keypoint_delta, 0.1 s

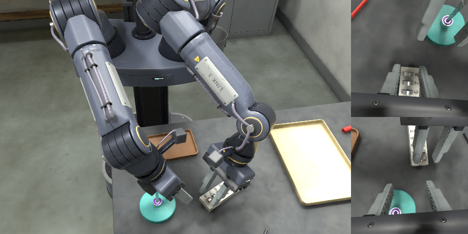R 11 655 370, 45 89 10, 56 -19 -80, 55. L 87 678 370, -37 89 -26, -57 0 82, 31. Camera 730, 0 74 68, 100 -1 0

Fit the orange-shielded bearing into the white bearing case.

R500500500 L500503500
